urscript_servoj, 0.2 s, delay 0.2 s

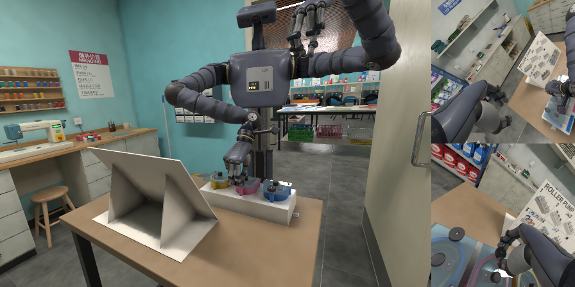R joints 75 21 -109 103 37 -89 124, 502 -74 114, 0 0 -100, 87 -49 0, 18, tips 10 31 124, 24 63 125, 7 64 125, -10 41 58, -21 40 52. L joints 85 30 -47 89 80 -94 5, 572 103 501, 0 0 -100, -65 76 0, 25, tips 15 -27 124, 24 -67 125, 6 -66 125, -10 -40 66, -21 -39 59. Torso joints 870. Base. Camera 1137 -21 415, -95 -20 -25, -19 98 -7
servoj([1.3083, 0.3674, -1.9072, 1.7961, 0.6467, -1.5537, 2.1593]) # right
rq_move(208) # right
set_thumb([0.010, 0.031, 0.124]) # right
set_index([0.024, 0.063, 0.125]) # right
set_middle([0.007, 0.064, 0.125]) # right
set_ring([-0.010, 0.041, 0.058]) # right
set_little([-0.021, 0.040, 0.052]) # right
servoj([1.4828, 0.5170, -0.8192, 1.5599, 1.3944, -1.6352, 0.0837]) # left
rq_move(189) # left
set_thumb([0.015, -0.027, 0.124]) # left
set_index([0.024, -0.067, 0.125]) # left
set_middle([0.006, -0.066, 0.125]) # left
set_ring([-0.010, -0.040, 0.066]) # left
set_little([-0.021, -0.039, 0.059]) # left
set_torso([0.870])
set_base([0.000, 0.000, 0.0000])

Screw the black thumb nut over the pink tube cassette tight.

servoj([1.3036, 0.3550, -1.8971, 1.7823, 0.6622, -1.5828, 2.1761]) # right
rq_move(247) # right
set_thumb([0.021, 0.063, 0.110]) # right
set_index([0.021, 0.047, 0.119]) # right
set_middle([0.005, 0.047, 0.117]) # right
set_ring([-0.010, 0.041, 0.057]) # right
set_little([-0.021, 0.041, 0.051]) # right
servoj([1.4825, 0.5174, -0.8187, 1.5615, 1.3946, -1.6351, 0.0847]) # left
set_thumb([0.015, -0.026, 0.125]) # left
set_ring([-0.010, -0.041, 0.065]) # left
set_base([0.000, 0.000, -0.0005])
